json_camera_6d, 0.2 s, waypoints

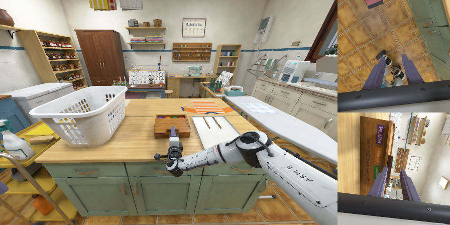R 25 115 710, -1 -46 89, 0 -89 -46, 34. L -353 163 204, 0 89 46, 33 -43 84, 44. Base. Head -13 27. Camera 535, 0 -89 -46
{"right": {"position": [0.025, 0.115, 0.710], "rotation": [-1.000, 0.008, -0.007, -0.004, -0.889, -0.458], "gripper": 0.034}, "left": {"position": [-0.353, 0.163, 0.204], "rotation": [-0.944, -0.151, 0.294, 0.331, -0.434, 0.838], "gripper": 0.044}, "base": [0.000, 0.000, 0.000], "head": [-0.233, 0.477]}

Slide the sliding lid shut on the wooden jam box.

{"right": {"position": [0.024, 0.105, 0.729], "rotation": [-1.000, 0.008, -0.008, -0.004, -0.889, -0.458], "gripper": 0.034}, "left": {"position": [-0.353, 0.162, 0.204], "rotation": [-0.944, -0.150, 0.295, 0.331, -0.434, 0.838], "gripper": 0.044}, "base": [0.000, 0.000, 0.000], "head": [-0.232, 0.477]}
